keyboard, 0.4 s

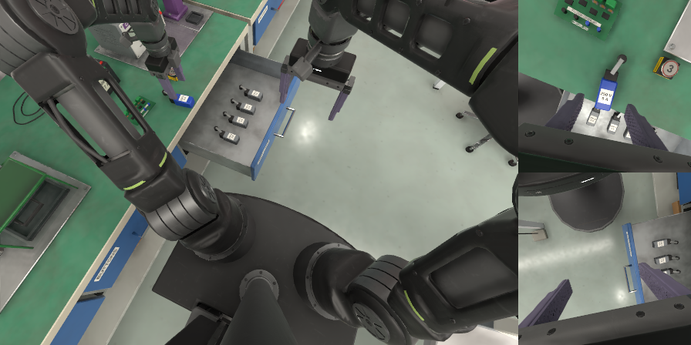R 115 458 347, 0 100 0, -92 0 40, 110. L -274 630 552, 1 100 -1, 24 0 97, 68. Camera 1525, 0 93 36, 100 0 0

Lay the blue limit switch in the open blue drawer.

L> a1 f3 w2 e1
